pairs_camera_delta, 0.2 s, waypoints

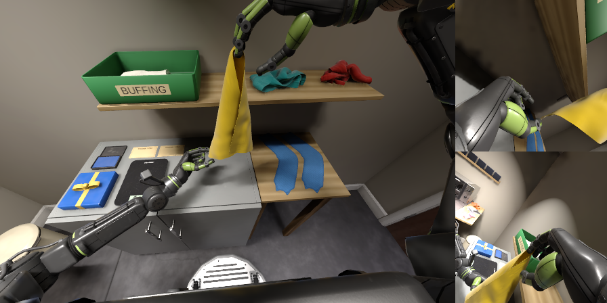R 44 -170 279, -55 48 68, -81 -49 -31, 35, tips 15 21 124, 21 72 125, 4 72 125, -13 72 121, -28 75 109. L -63 16 539, 97 -25 -2, 18 73 -66, 19, tips 15 -23 124, 15 -70 126, 6 -43 74, -10 -40 66, -22 -39 59. Base. Camera 1380, 0 -67 -74

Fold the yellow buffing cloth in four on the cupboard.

R: position x=+0 y=+0 z=+0 thumb thumb_x=+0 thumb_y=+0 thumb_z=+0 index index_x=+0 index_y=+0 index_z=+0 ring ring_x=+0 ring_y=+0 ring_z=+0 little little_x=+0 little_y=+0 little_z=+0 | L: position x=+11 y=-1 z=+0 rotation rx=-0.1 ry=-1.0 rz=-1.1 thumb thumb_x=+0 thumb_y=+0 thumb_z=+0 index index_x=+0 index_y=+0 index_z=+0 middle middle_x=+0 middle_y=+0 middle_z=+0 ring ring_x=+0 ring_y=+0 ring_z=+0 little little_x=+0 little_y=+0 little_z=+0 | base forward=+0 left=+0 turn_left=+0.0
